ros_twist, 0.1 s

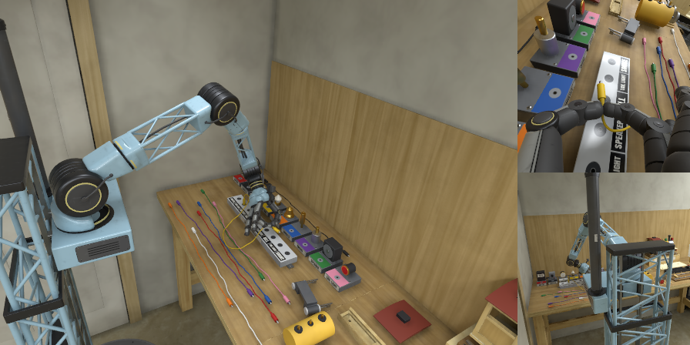R 746 36 68, 2 -77 -64, -97 -16 16, 0, tips 0 -12 157, 30 114 165, 0 7 160, -30 114 166. Base. Camera 112 -981 973, 42 77 -47, 89 -46 5

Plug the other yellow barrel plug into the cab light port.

twist: {linear: {x: 0.000, y: 0.000, z: 0.000}, angular: {x: 0.00, y: 0.00, z: 0.00}}
gripper: {position: 0.000}
thumb: {thumb_x: 0.000, thumb_y: 0.000, thumb_z: 0.000}
index: {index_x: 0.000, index_y: -0.007, index_z: 0.009}
middle: {middle_x: 0.000, middle_y: -0.010, middle_z: -0.009}
ring: {ring_x: 0.000, ring_y: -0.020, ring_z: 0.012}
cmd_vel: {linear: {x: 0.000, y: 0.000}, angular: {z: 0.00}}
